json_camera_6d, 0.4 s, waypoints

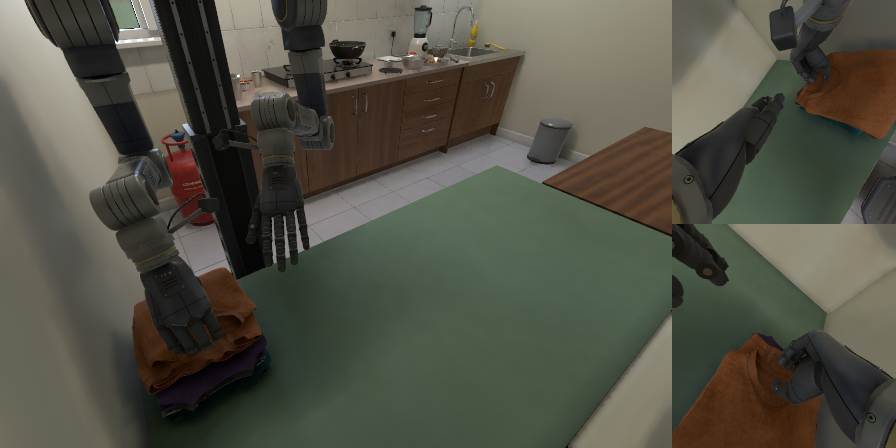R -219 175 522, 3 75 67, 60 52 -61, 25, tips 15 27 124, 21 66 126, 4 67 125, -12 67 122, -27 69 109. L -114 25 613, 2 79 61, -12 -60 79, 30, tips 56 -104 74, 26 -143 97, 5 -154 102, -17 -145 97, -40 -120 88. Base. Camera 1354, -2 -79 -61
{"right": {"position": [-0.219, 0.175, 0.522], "rotation": [0.798, -0.417, 0.434, 0.601, 0.519, -0.607], "gripper": 0.025, "thumb": [0.015, 0.027, 0.124], "index": [0.021, 0.066, 0.126], "middle": [0.004, 0.067, 0.125], "ring": [-0.012, 0.067, 0.122], "little": [-0.027, 0.069, 0.109]}, "left": {"position": [-0.114, 0.025, 0.613], "rotation": [-0.993, 0.086, -0.083, -0.118, -0.605, 0.788], "gripper": 0.030, "thumb": [0.056, -0.104, 0.074], "index": [0.026, -0.143, 0.097], "middle": [0.005, -0.154, 0.102], "ring": [-0.017, -0.145, 0.097], "little": [-0.040, -0.120, 0.088]}, "base": [0.000, 0.000, 0.000]}

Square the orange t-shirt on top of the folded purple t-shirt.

{"right": {"position": [-0.219, 0.192, 0.535], "rotation": [0.799, -0.417, 0.434, 0.601, 0.520, -0.607], "gripper": 0.024, "thumb": [0.015, 0.027, 0.124], "index": [0.021, 0.066, 0.125], "middle": [0.004, 0.067, 0.125], "ring": [-0.012, 0.067, 0.122], "little": [-0.027, 0.069, 0.109]}, "left": {"position": [-0.115, 0.025, 0.613], "rotation": [-0.993, 0.086, -0.083, -0.118, -0.605, 0.787], "gripper": 0.029, "thumb": [0.056, -0.104, 0.074], "index": [0.026, -0.143, 0.097], "middle": [0.004, -0.153, 0.102], "ring": [-0.018, -0.144, 0.097], "little": [-0.040, -0.123, 0.085]}, "base": [0.000, 0.000, 0.000]}
